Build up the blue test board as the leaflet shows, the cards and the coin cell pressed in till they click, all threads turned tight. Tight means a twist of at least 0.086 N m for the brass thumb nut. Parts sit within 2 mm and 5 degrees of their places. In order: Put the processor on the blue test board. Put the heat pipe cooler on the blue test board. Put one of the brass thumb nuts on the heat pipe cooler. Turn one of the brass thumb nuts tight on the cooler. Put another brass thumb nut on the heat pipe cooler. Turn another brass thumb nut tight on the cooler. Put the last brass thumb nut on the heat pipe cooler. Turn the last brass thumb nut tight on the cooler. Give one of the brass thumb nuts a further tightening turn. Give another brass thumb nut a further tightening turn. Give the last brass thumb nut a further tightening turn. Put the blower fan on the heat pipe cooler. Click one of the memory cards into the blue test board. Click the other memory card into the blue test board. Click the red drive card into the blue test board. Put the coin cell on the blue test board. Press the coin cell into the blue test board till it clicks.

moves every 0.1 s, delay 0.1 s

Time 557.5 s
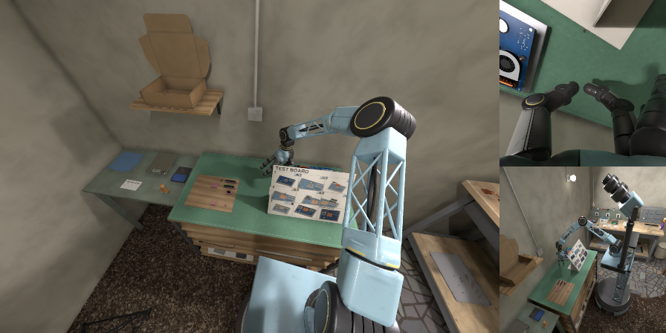C548 R551707430498600498405497469009t500481674i530623658m500513676r470623658e592568348 E515548

R445501491500472502500t500509497i500497503m500486494r500497503
R445500491499472502500t500500501i500500501m500500501r500500501
R444501491499472502500t500502500m500498500
R443502492499472502500t500498501m500507503
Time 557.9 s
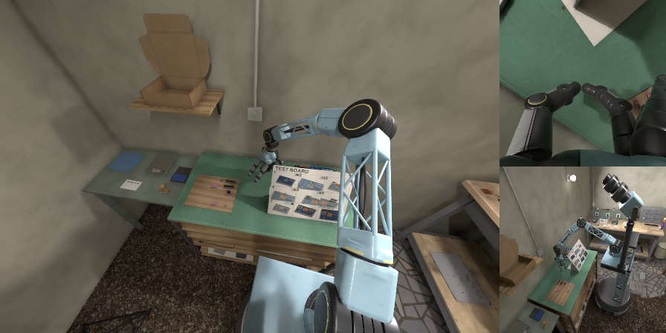C548 R528708427497600496425495435004t500484675i530624658m500510676r470624658e586572352 E515548

R444502492499472502500t500499501
R444502492499473502500i500501499r500501499
R443503492499475501500
R444504492499476501500
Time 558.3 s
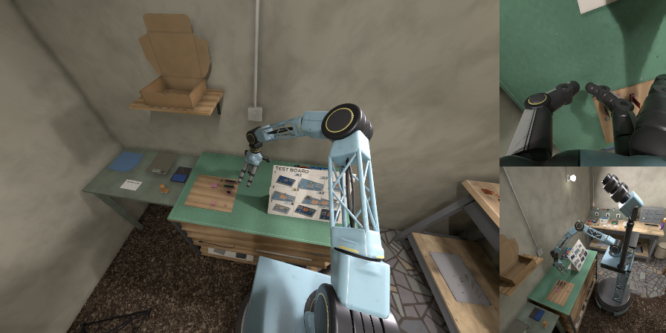C548 R506709423497600493455492411010t500482676i530623658m500515678r470623658e576578356 E515548

R443505492499479501500i500502498e468521512
R445506491499483501500r500502498e467520510
R453507492499490500500e469517507
R462507494500495500500
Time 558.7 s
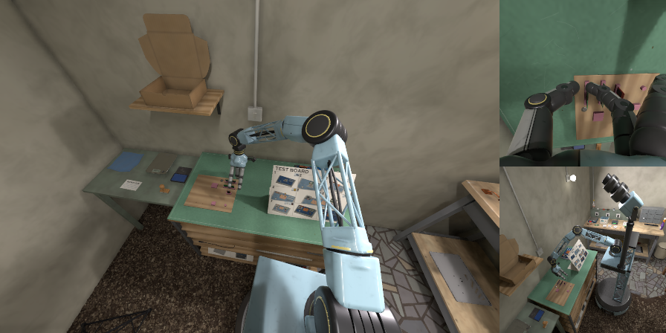C548 R483711420498599490481490402010t500482676i530623659m500515678r470623658e563586361 E515548

R474506496
R481506497
R488506498
R492506498
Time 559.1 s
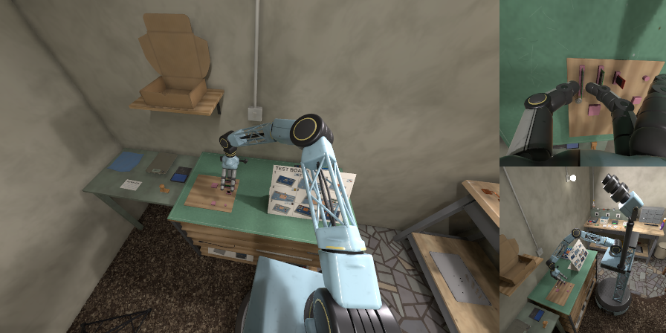C548 R473713419499599490483490402010t500482676i530623659m500515678r470623659e554590363 E515548

hold
R500501500
hold
hold
hold
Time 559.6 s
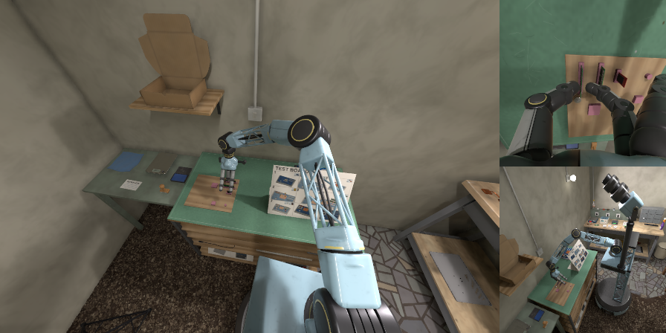C548 R471715419499600490483490402010t500482676i530623659m500515678r470623659e552591363 E515548

R500503500
R500506500
R500510500
R500511500
R500510500
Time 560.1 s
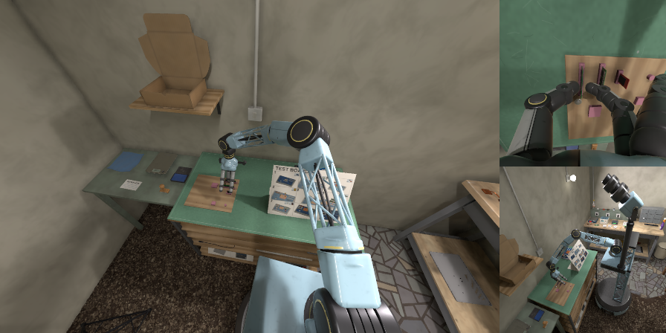C548 R471717419499600490483490402010t500482676i530623659m500515678r470623659e552592363 E515548

R500507500
R500505500
R500504500
hold
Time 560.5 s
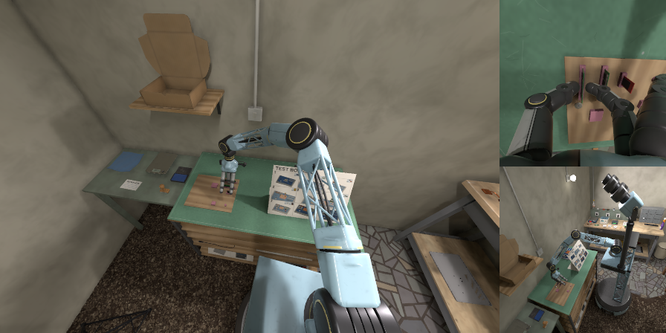C548 R471720419499600490483490402010t500482676i530623659m500515678r470623659e551594364 E515548

hold
Rt500502500i500502498m500499500r500502498
Rt500505500m500496500
Rt500505500
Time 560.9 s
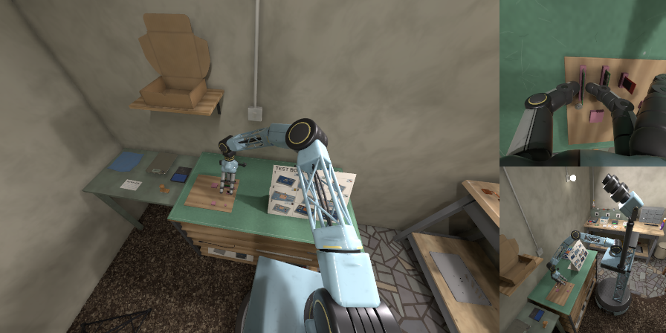C548 R471721419499600490483490402009t500483676i530622659m500515678r470622659e551595364 E515548

Rt500505500m500496500
Rt500505500m500496500
Rt500504500m500495500
Rt500503498m500496498r500502498
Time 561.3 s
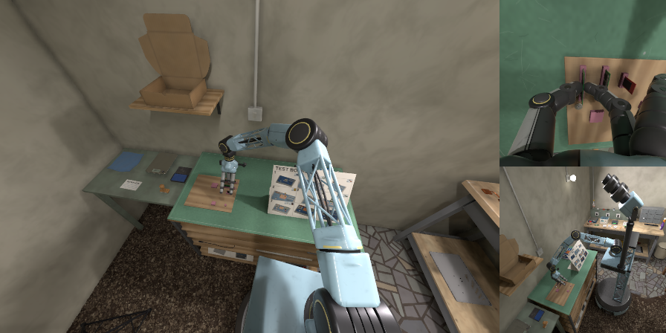C548 R471721419499600490483490402000t500488676i530622660m500511678r470622659e551595364 E515548

Rt500508496i500499500m500488494r500499500
Rt500513494i500495504m500481490r500496504
Rt500513494i500493506m500480490r500493505
Rt500514493i500494504m500480490r500493505
